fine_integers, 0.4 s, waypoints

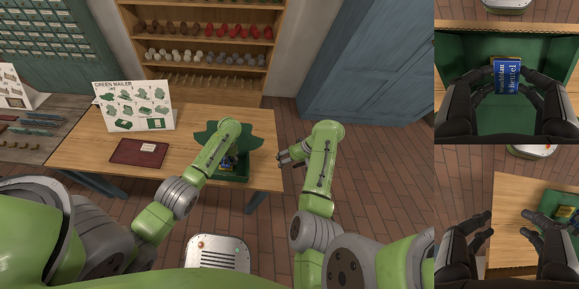R 482 -268 159, 8 14 -99, -18 97 13, 50, tips 18 -33 146, 18 33 147, -18 33 147, -18 -33 147. L 503 10 84, 0 1 -100, 0 100 1, 40, tips 18 28 146, 18 -28 146, -18 -28 146, -18 28 146. Base. Camera 105 7 804, 56 7 -82, 12 -99 0
48170,-26765,15908,-2735,30255,2079,5003,1839,-3296,14628,1842,3307,14656,-1842,3260,14669,-1842,-3295,14676,50302,1016,8447,64,-31371,-117,3967,1829,2760,14636,1842,-2807,14625,-1842,-2797,14600,-1842,2779,14616,0,0,0

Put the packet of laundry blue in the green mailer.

48160,-26739,15905,-2736,30252,2077,4982,1839,-3298,14625,1842,3284,14655,-1842,3251,14674,-1842,-3243,14684,50322,709,4131,107,-31459,-38,4152,1829,2911,14627,1842,-2918,14629,-1842,-2914,14603,-1842,2915,14620,-14,-10,0
